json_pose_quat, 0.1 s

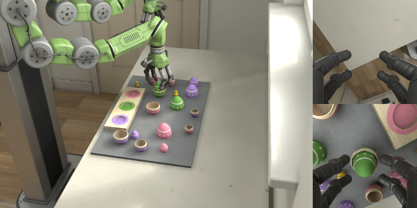R 457 132 78, 0 1 -100, -86 50 0, 45, tips 19 -30 146, 18 31 146, -18 31 146, -18 -31 147. L 342 514 156, 0 0 -100, -49 -87 0, 43, tips 18 30 147, 18 -29 146, -18 -29 146, -18 29 146. Base. Camera 800 -1234 946, -21 79 -57, 97 23 -3
{"right": {"position": [0.457, 0.132, 0.078], "rotation": [0.002, -0.498, 0.867, 0.002], "gripper": 0.045, "thumb": [0.019, -0.030, 0.146], "index": [0.018, 0.031, 0.146], "middle": [-0.018, 0.031, 0.146], "ring": [-0.018, -0.031, 0.147]}, "left": {"position": [0.342, 0.514, 0.156], "rotation": [0.000, 0.967, -0.253, 0.001], "gripper": 0.043, "thumb": [0.018, 0.030, 0.147], "index": [0.018, -0.029, 0.146], "middle": [-0.018, -0.029, 0.146], "ring": [-0.018, 0.029, 0.146]}, "base": [0.000, 0.000, 0.000]}

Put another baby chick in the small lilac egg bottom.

{"right": {"position": [0.444, 0.139, 0.098], "rotation": [-0.001, -0.496, 0.868, 0.001], "thumb": [0.019, -0.030, 0.147], "middle": [-0.018, 0.032, 0.146], "ring": [-0.018, -0.032, 0.147]}, "left": {"position": [0.341, 0.514, 0.156], "gripper": 0.044, "index": [0.018, -0.030, 0.147], "middle": [-0.018, -0.030, 0.147], "ring": [-0.018, 0.030, 0.147]}}
